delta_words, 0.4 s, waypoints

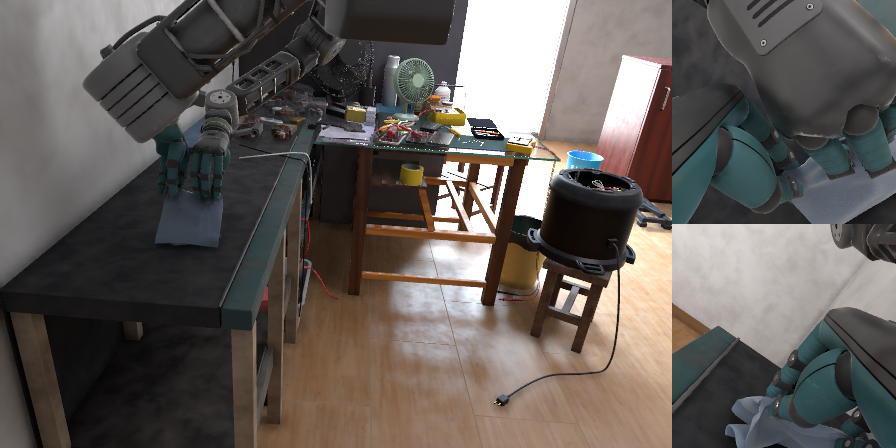R -219 385 944, 0 88 -47, 1 -47 -88, 0, tips 14 39 125, 22 51 126, 4 51 126, -13 47 122. L -299 385 951, 1 88 -47, 1 -47 -88, 0, tips 17 -34 124, 22 -49 125, 6 -46 125, -12 -47 121. Base. Camera 1097, 3 42 91, 100 -6 0

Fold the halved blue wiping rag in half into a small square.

R down 44 away 45 tipaway 0t504530487i497481491m501490495r500500500 L right 1 down 45 away 45 tipaway 0t502474490i497516492m499508495 B500500500
